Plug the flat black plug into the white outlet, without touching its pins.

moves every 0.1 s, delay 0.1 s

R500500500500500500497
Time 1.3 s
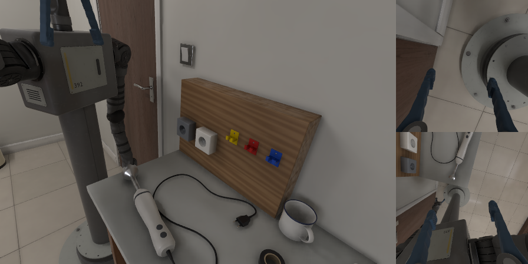C527 R423513390500600500458500409124e385482323 L409765511511599496436504423124e386619522

R505505498500503499500
R514512496501507498490
R527523492502514497500
R540534489504520495489
R549542486505525494500
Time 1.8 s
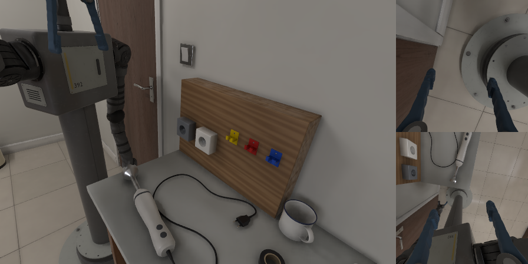C527 R432520387504600502444504417108e387486321 L409765511511599496436504423124e386619522

R554546484506527494493
R556547484506527494500
R556547484507528494494
R556547484507528494500
R556547484508528494493
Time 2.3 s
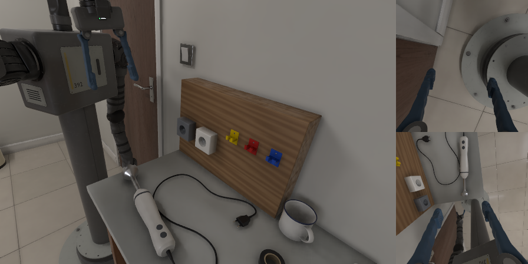C527 R455539381513599508418516445090e393501317 L409765511511599496436504423124e386619522

R556547484508528494500
R556547484509528494493
R556547483509527495500
R556547483510527495494
R556547483511527496500
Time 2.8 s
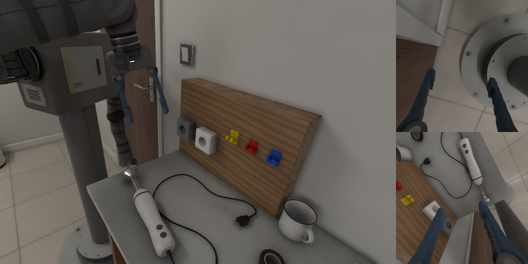C527 R475556376522597514405525479075e399516316 L409765511511599496436504423124e386619522

R556547484511527496494
R556547484511527496500
R556547484512527496495
R556547484513527496500
R556547484513526497496e517543512
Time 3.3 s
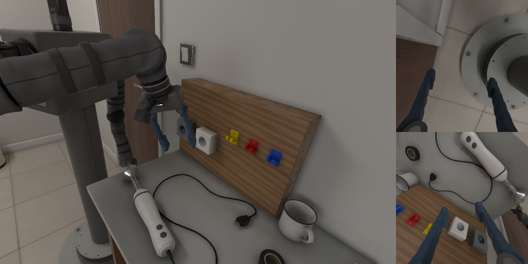C527 R500577369532592520407528524060e405532318 L409765511511599496436504423124e386619522

R556547484513526497500
R556547484514526498497
R556547484515526498500
R557546484515525498500
R557547484515525498500
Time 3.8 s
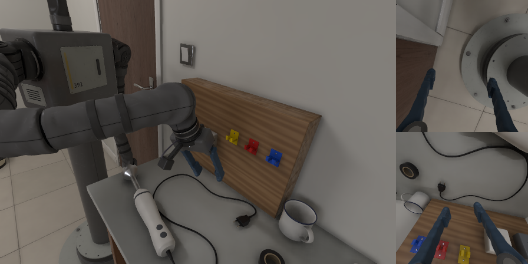C527 R523596363541587526422519559057e414547326 L409765511511599496436504423124e386619522

R557546484516525498500
R556546484516524499500
R553544485516523499500
R545537488513519499500
R534528491510515499500
